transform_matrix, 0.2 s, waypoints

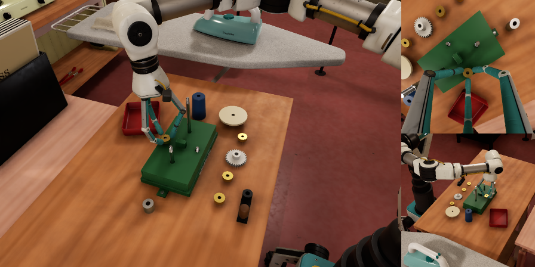R 610 -6 71, -10 -1 -99, 85 51 -9, 25, tips 0 -19 200, 17 9 200, -16 9 198. Camera 286 424 598, 32 -64 -70, -90 -44 -1
matrix: -0.511 0.854 -0.104 0.610 0.859 0.513 -0.009 -0.006 0.045 -0.094 -0.995 0.071; gripper: 0.025; thumb: 0.000 -0.019 0.200; index: 0.017 0.009 0.200; middle: -0.016 0.009 0.198

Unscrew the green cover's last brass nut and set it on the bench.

matrix: -0.048 0.994 -0.103 0.612 0.999 0.046 -0.016 -0.007 -0.011 -0.104 -0.995 0.073; gripper: 0.032; thumb: 0.000 -0.023 0.200; index: 0.021 0.012 0.200; middle: -0.019 0.011 0.199
